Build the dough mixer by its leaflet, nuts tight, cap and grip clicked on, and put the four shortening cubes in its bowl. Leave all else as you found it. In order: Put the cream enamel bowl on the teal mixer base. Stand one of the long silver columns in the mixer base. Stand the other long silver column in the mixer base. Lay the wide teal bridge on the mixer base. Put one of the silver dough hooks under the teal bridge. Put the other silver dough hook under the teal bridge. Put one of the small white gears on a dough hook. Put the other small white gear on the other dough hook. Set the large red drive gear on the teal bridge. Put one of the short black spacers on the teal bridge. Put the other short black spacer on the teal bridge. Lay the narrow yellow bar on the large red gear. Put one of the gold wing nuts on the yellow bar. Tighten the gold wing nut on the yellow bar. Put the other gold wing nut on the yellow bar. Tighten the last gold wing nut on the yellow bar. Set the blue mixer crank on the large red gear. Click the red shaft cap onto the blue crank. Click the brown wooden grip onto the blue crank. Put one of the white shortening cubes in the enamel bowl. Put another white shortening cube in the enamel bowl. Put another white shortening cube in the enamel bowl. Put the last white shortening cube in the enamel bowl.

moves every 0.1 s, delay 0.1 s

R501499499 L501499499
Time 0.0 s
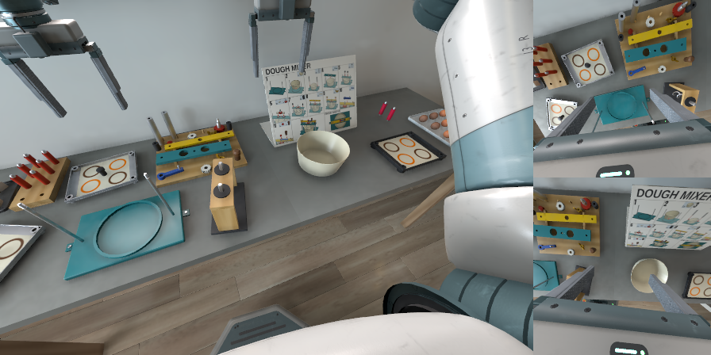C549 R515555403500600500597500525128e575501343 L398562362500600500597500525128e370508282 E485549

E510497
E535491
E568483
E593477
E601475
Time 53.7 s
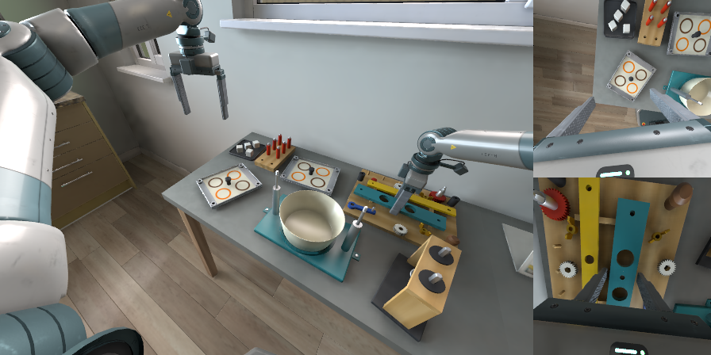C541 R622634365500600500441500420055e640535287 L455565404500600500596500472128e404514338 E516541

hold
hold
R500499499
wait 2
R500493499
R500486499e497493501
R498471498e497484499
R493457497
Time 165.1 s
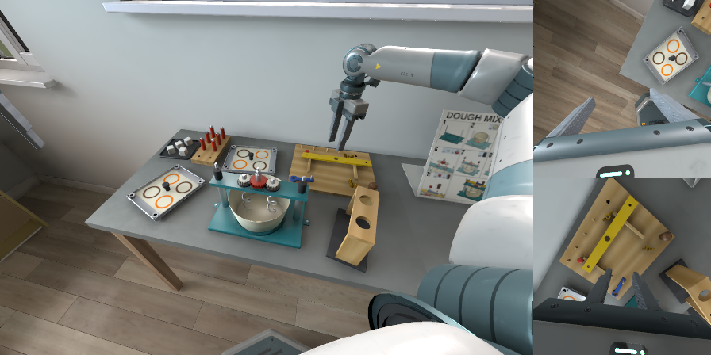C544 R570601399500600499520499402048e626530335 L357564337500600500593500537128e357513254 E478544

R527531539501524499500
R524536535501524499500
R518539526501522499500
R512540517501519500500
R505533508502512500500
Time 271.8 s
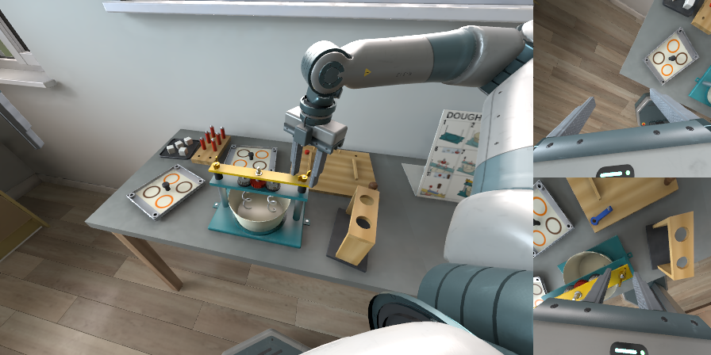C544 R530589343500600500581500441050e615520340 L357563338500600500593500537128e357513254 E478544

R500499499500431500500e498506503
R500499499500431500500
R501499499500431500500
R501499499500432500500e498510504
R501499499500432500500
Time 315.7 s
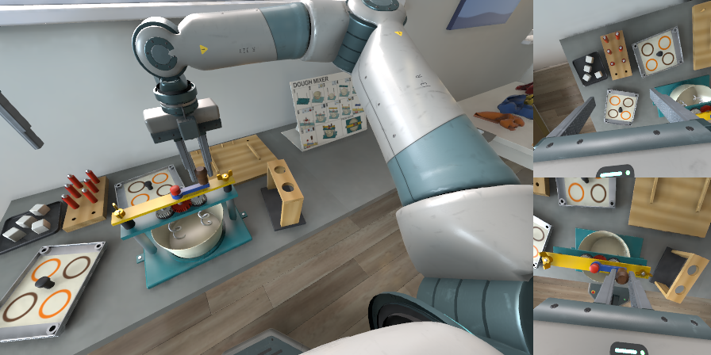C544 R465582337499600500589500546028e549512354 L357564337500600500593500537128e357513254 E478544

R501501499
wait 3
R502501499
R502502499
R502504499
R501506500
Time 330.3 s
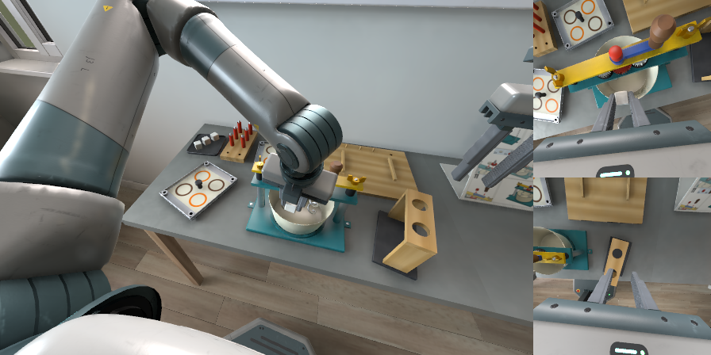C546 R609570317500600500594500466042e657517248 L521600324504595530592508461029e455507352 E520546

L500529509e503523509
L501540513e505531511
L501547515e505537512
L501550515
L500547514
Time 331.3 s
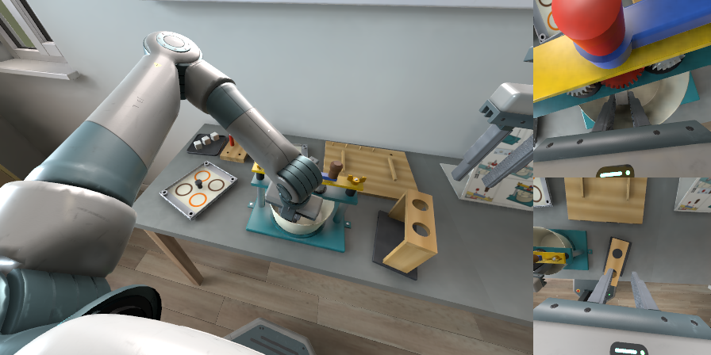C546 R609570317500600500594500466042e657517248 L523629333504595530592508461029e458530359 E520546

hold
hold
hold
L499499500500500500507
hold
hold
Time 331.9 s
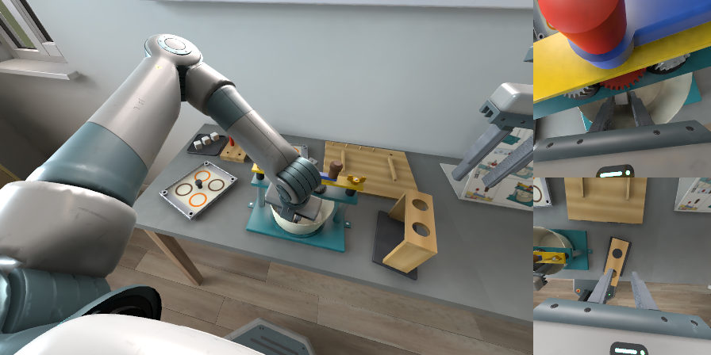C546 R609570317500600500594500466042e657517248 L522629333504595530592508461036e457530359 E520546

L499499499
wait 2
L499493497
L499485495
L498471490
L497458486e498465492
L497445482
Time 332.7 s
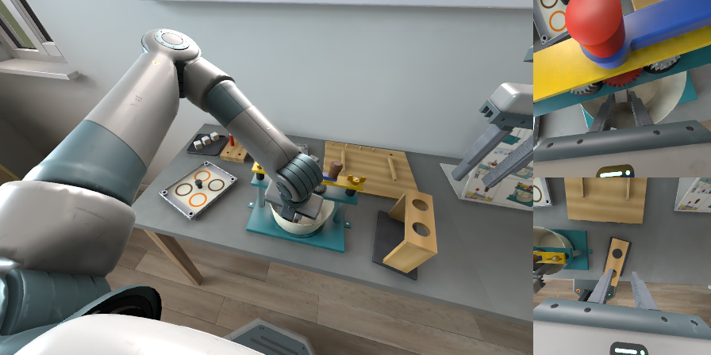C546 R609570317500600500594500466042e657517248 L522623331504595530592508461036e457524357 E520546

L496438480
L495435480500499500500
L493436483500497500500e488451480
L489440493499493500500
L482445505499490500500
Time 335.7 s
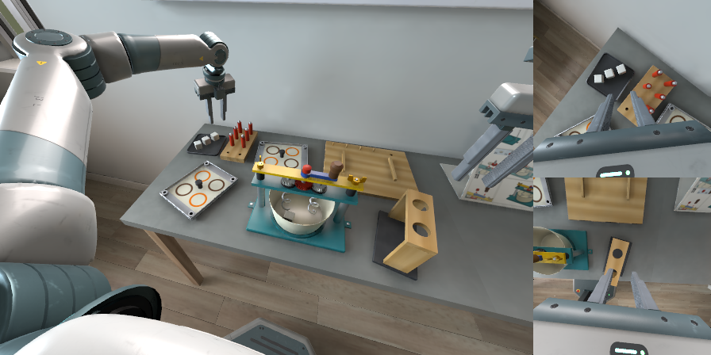C546 R609570316500600500594500466042e658517248 L453602433482596522582502557040e413529352 E520546

L474540544502487499500
L481543533502489500500
L489541521502491500500
L495534510502494500500
L499524503502497500500
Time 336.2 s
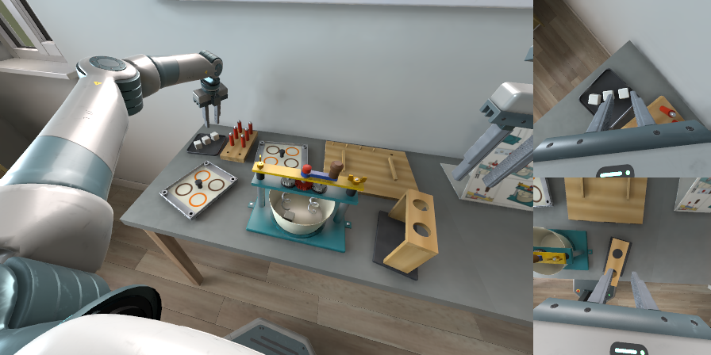C546 R609570316500600500594500466042e658517248 L443619448479596519571501570040e424542357 E520546

L501513500
hold
hold
hold
hold
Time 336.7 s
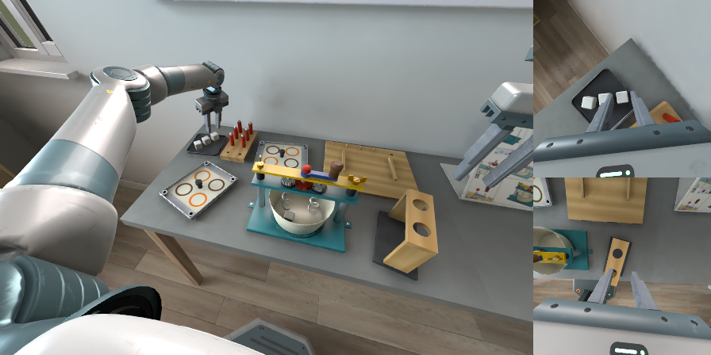C546 R609570316500600500594500466042e658517248 L443623449479596520570500571040e425544357 E520546

hold
hold
hold
L501498498
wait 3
L500499498
hold
hold
L499504498500500500497
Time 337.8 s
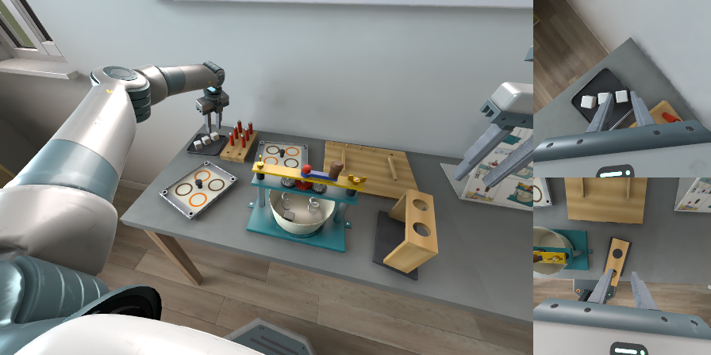C546 R609570316500600500594500466042e658517248 L444623449479596520570500571040e425543357 E520546

L499509498500500500496
L499517498
L499522498
L499520498
L500515498
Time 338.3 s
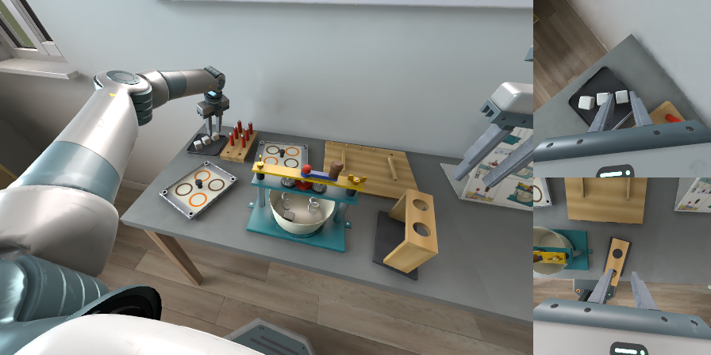C546 R609570316500600500594500466042e658517248 L443629449479596520570500571036e425547358 E520546

hold
L500502499
hold
L500499499500500500497
hold
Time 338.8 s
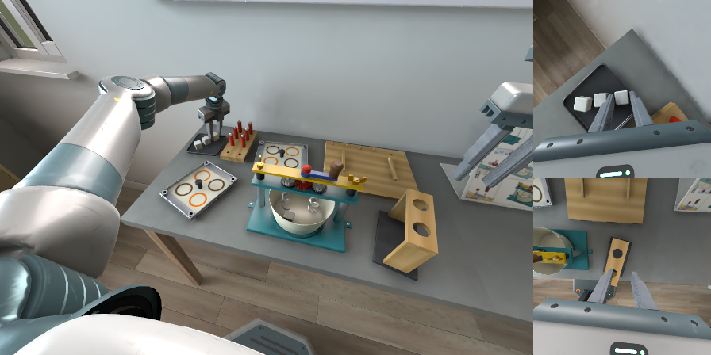C546 R609570316500600500594500466042e658517248 L443632449479596520570500571034e426548358 E520546

L500499498500500500497
hold
L499498498500500500497
hold
hold
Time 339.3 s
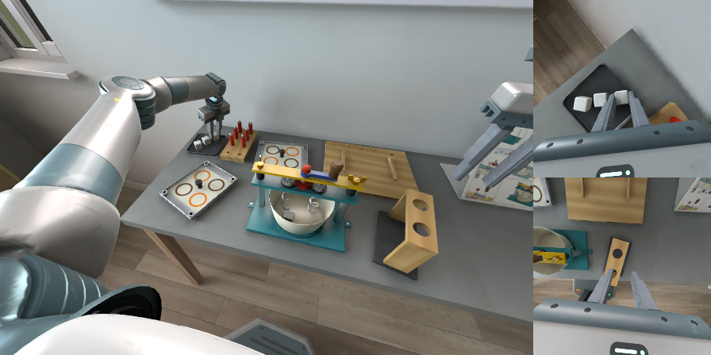C546 R609570316500600500594500466042e658517248 L443633449479596520570500571029e425548358 E520546

L500499499
hold
L500499499501500500496
L500499499501500500509
hold
L500498498
hold
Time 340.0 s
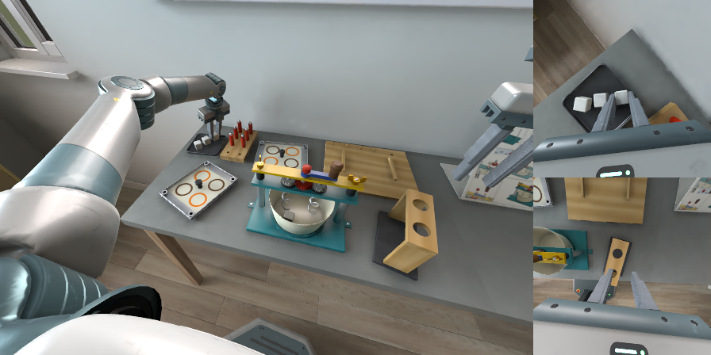C546 R609570316500600500594500466042e658517248 L443633449479596521570500571029e425548358 E520546

hold
hold
L500492499
L500484499
L500470498
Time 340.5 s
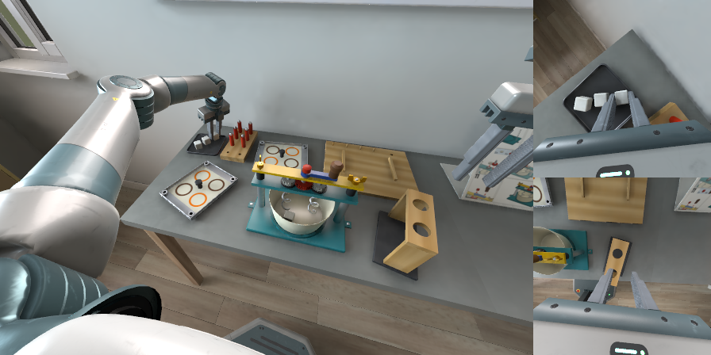C546 R609570316500600500594500466042e658517248 L443631449479596521570500571029e425547357 E520546

L502458495500502500500
L508450486500504500500
L515447476500507500500
L522450465500509499500
L528454456500510499500e474468487
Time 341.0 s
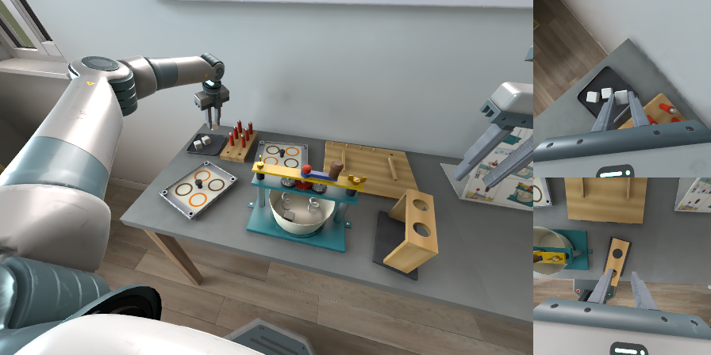C546 R609570316500600500594500466042e658517248 L447612443481595523575499566029e417536354 E520546

L532460450500510499500e476470486
L534464447500510499500
L535468445499510499500
L536470444499510499500
L536472443499510499500
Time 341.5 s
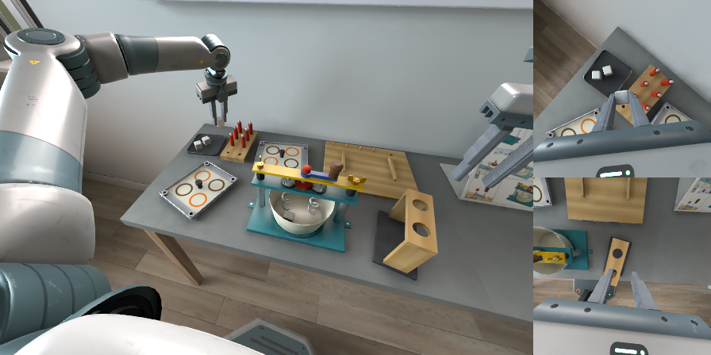C546 R609570316500600500594500465042e658517248 L461597422485595527584498555029e406525348 E520546

L537474442499510499500
L537475442499510499500
L538475442499510499500e503483496
L538477441499510499500e507481497
L539477441500510499500e510480498
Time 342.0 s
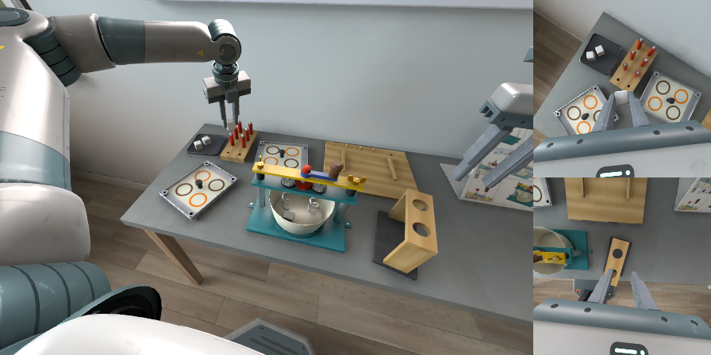C546 R609570317500600500594500466042e658517248 L476587398490595529591497542029e405517345 E520546

L538478441500510499500e513481499
L538478441499510499500e516481500
L539478442499510499500e520479500
L539478442499510499500
L540480442499510499500
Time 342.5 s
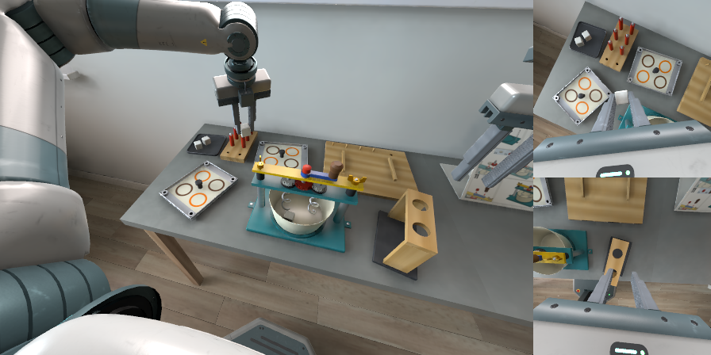C546 R609570317500600500594500466042e658517248 L492578375496595530596495529029e411508344 E520546

L541485441499510499500
L541493440499510499500e535481504
L540502440499510499500e539484505
L539509440499510499500e543487506
L538514440499510498500e547490506
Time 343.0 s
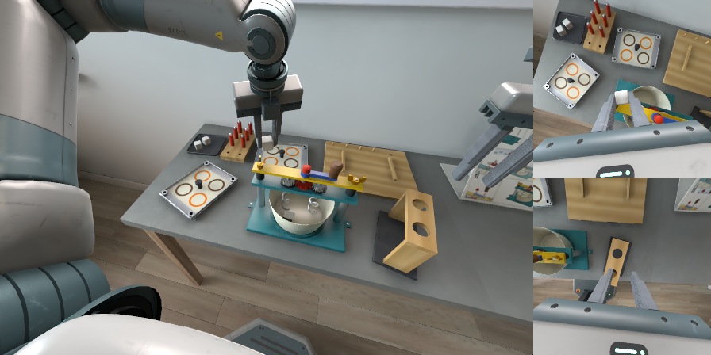C546 R609570317500600500594500466042e657517248 L509575351501595530599495515029e425500346 E520546

L538518440499511498500e551492506
L537521441499511498500
L537527444499511499500
L536533450499510499500
L531540462500509499500
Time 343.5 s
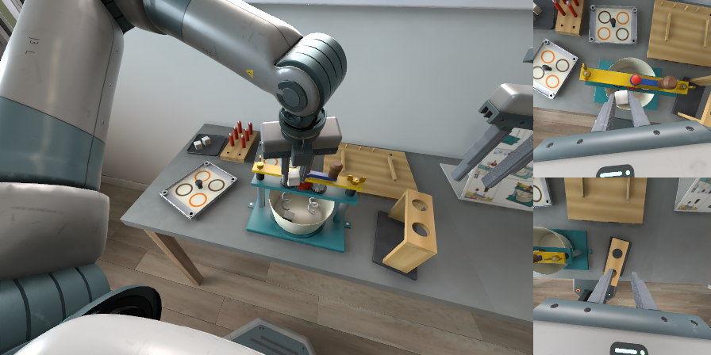C546 R609570317500600500594500466042e657517249 L524586327506595530600493500029e449498348 E520546

L526546475500509498500e547526510
L518553492e533535513
L511558505499504499500e521543516
L507562514e513550518
L506563517e510552517
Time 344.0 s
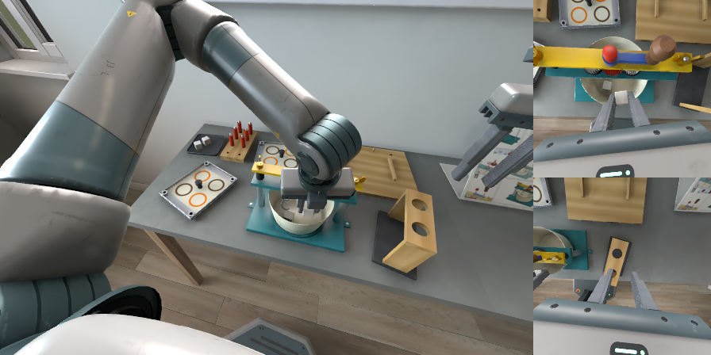C546 R609570317500600500594500466042e657517249 L532608324510595528599492491029e464513353 E520546

L505558516e507548514
L504550514e506541510
L503536510
L501524507
L500513503
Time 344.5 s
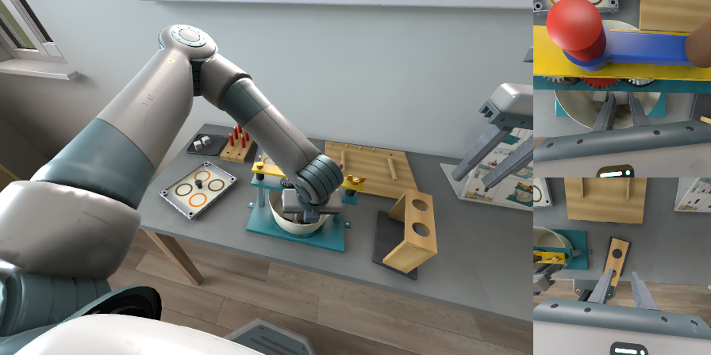C546 R609570317500600500594500466042e657517248 L535627329510595528599492491029e467528357 E520546

hold
L499501500
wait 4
L498499500
hold
hold
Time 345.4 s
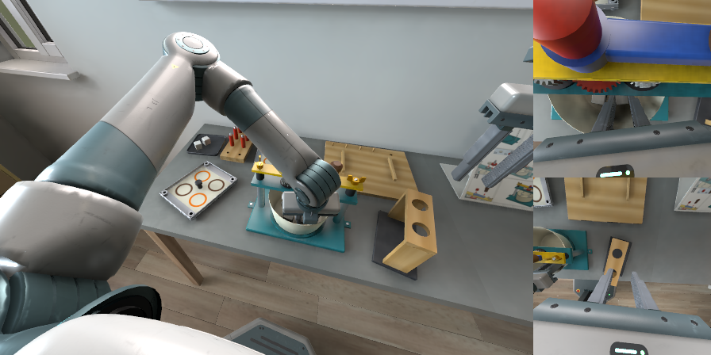C546 R609570317500600500594500466042e657517248 L535629330510595528599492491029e466530357 E520546

hold
L499499500500501500510
L499499500500501500507
hold
hold
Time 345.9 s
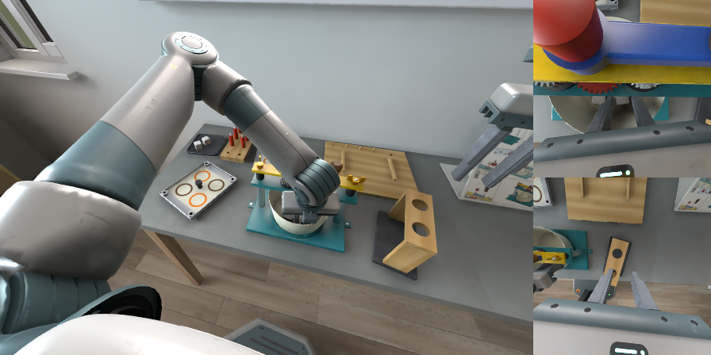C546 R609570317500600500594500466042e657517248 L534629330510595528599492490036e466529357 E520546

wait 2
L498493497
L497485495
L496470490
L494456486
L493443483e491456489
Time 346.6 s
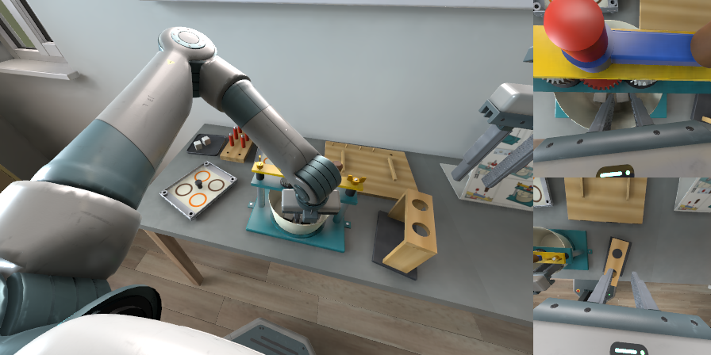C546 R609570317500600500594500466042e657517248 L534623328510595528599492490036e465524356 E520546

L491437481500499500500e490449485
L490434481500496500500
L487435484500492500500
L480439495500487501500
L472445508500482501500
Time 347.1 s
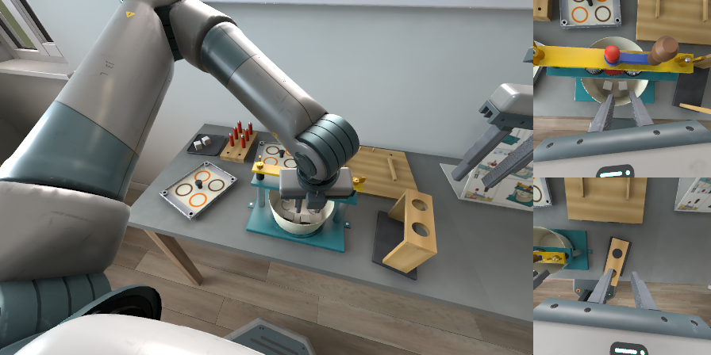C546 R609570317500600500594500466042e657518248 L530597321509595529600492496036e459503350 E520546

L464454523500478501500e453473487
L457463534500476501500e446483490
L453472543500476501500e443493493
L451478548500475501500e443501495
L451485551500475501500e447507496
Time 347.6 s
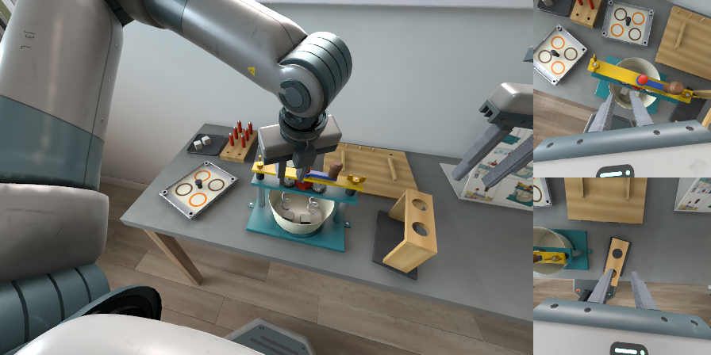C546 R609570317500600500594500466042e657517248 L515580333499595530596493527036e437496345 E520546

L452490552500475501500e452511496
L452495553500475501500e457514497
L452499554500475501508e461515497
L453504553500476501500
L453509553500476501500
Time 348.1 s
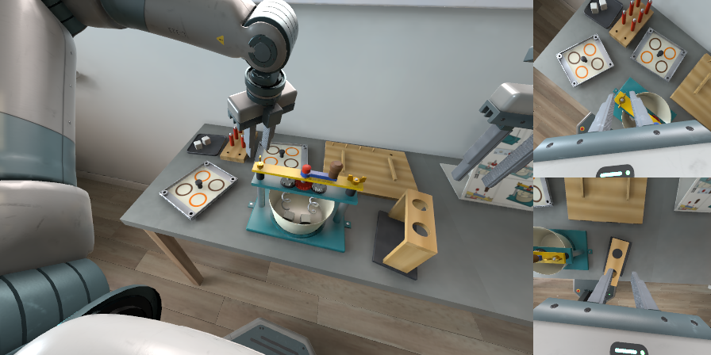C546 R609570317500600500594500466042e657517248 L495577356487596526580494559044e418501344 E520546

L454515552500476502500
L455519551500475502500e480520502
L456522550500475501500e485520503
L456523549500475501500e487520503
L455523548500476501500e489521504
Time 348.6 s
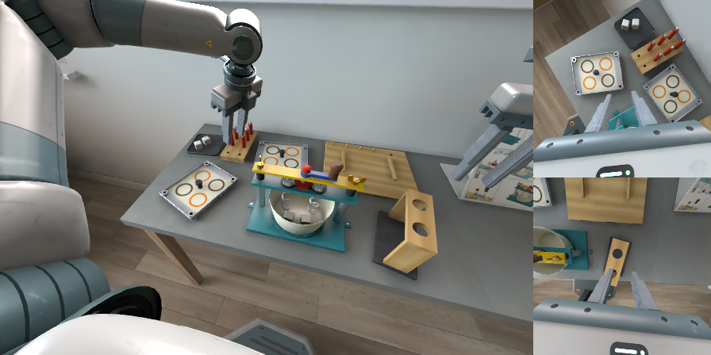C546 R609570317500600500594500466042e658517248 L477584377478596518554497584044e409510344 E520546

L454522549501476501500e491520504
L454521548501476501500
L454520548501475501500
L455519548500475501500
L455519549500476501500
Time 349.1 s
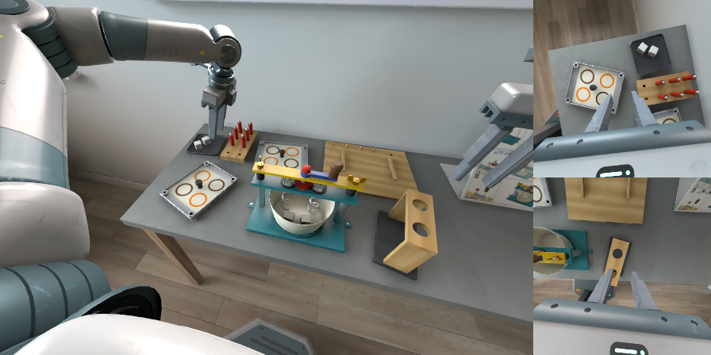C546 R609570317500600500594500466042e658517248 L458593398472596508521498598044e406518346 E520546

L455520548500476500500
L456521548500476500500
L457523547501476500500e523522516
L458526546501476501500
L463530541501477501500
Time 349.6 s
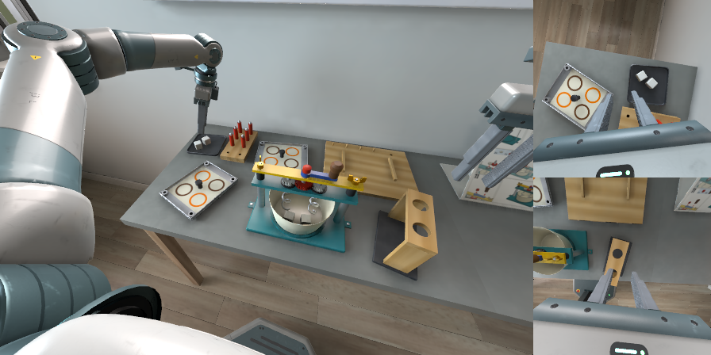C546 R609570316500600500594500466042e658517248 L439603418472596496486500599044e412527351 E520546

L467533537501479501500
L475537528501481500500
L483540520501484500500
L491537510501488500500
L497529504
